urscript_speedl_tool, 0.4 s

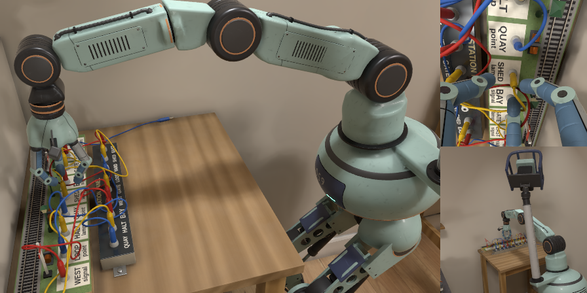R -327 521 677, -6 100 1, -99 -6 14, 30, tips 0 -34 147, 15 9 147, -15 9 147. Base. Camera 612, 0 55 83, 100 0 0

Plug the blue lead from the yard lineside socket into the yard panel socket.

speedl(in_tool([-0.074, -0.004, -0.154, 0.06, -0.03, -0.09]), a=5)
rq_move(202)
set_thumb([0.000, 0.000, 0.000])
set_index([0.000, 0.000, 0.000])
set_middle([0.000, 0.000, 0.000])
set_base([0.000, 0.000, 0.000])
